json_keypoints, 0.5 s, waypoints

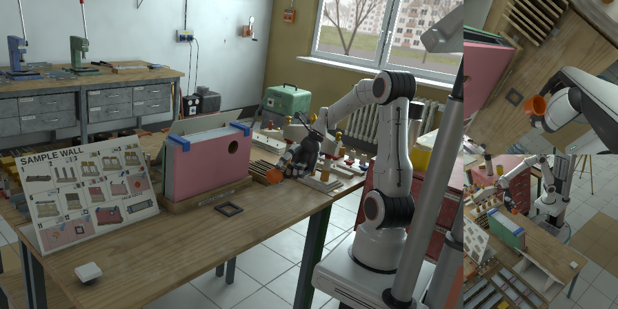R 509 -115 145, 16 92 -36, 15 -38 -91, 36, tips 21 28 176, 22 106 178, 9 63 91, -15 59 81, -31 59 74. Base. Camera -182 1142 759, 55 -75 -36, -78 -62 9
{"arm": {"points": [489.9, -225.1, 188.3, 505.4, -104.1, 170.6, 513.5, -125.5, 119.7], "thumb": [21.4, 27.6, 176.4], "index": [21.6, 106.5, 178.1], "middle": [9.1, 63.1, 91.5], "ring": [-14.5, 59.4, 81.4], "little": [-31.0, 59.0, 74.2]}, "base": [0.0, 0.0, 0.000]}

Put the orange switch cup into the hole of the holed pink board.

{"arm": {"points": [484.7, -182.7, 169.6, 539.5, -76.9, 194.7, 538.4, -74.6, 153.8], "thumb": [21.7, 33.6, 175.8], "index": [21.5, 100.1, 176.8], "middle": [9.0, 63.1, 91.4], "ring": [-14.8, 59.8, 81.1], "little": [-30.5, 58.9, 74.2]}, "base": [0.0, -0.1, 0.000]}
